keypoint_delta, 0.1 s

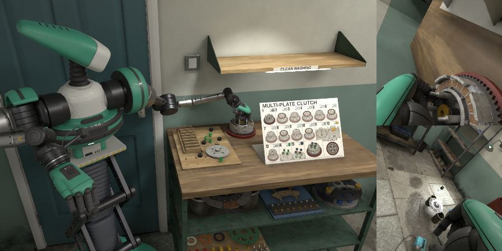R -252 523 567, 10 99 -9, 80 -13 -58, 5, tips 15 32 125, 16 61 126, 7 43 74, -10 40 66, -21 39 59. L 311 732 1531, -5 94 34, -99 -1 -12, 12, tips 15 -28 124, 15 -66 125, 7 -45 62, -10 -42 56, -22 -41 51. Base. Camera 801, 0 44 90, 100 0 0

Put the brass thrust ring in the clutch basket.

R500500500496501502503500497t500500500i501500500m500500500r500500500l500500500 L500504500512501501488501499t501491498i501508498m500500500r500500500l500500501 B500500500
